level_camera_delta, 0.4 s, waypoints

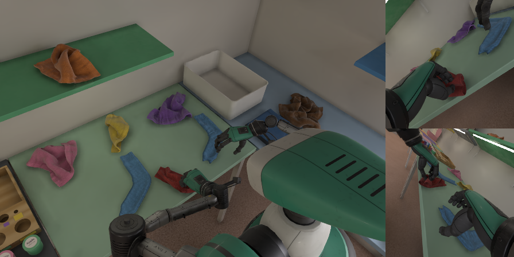R 231 940 776, -31 95 -6, -94 -32 -14, 71, tips 15 4 124, 21 89 125, 4 89 125, -13 90 122, -27 91 108. L 86 984 630, -19 95 26, 55 32 -77, 5, tips 16 -40 122, 21 -59 125, 4 -60 125, -13 -57 122, -28 -59 109. Base. Camera 1015, 6 72 69, 100 -9 0

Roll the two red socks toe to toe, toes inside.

R500500500500500500499t500500500i500500500m500500500r500500500l500500500 L499501501478500485501t499503501i500502500m500502500r500503500l501502500 B500500500
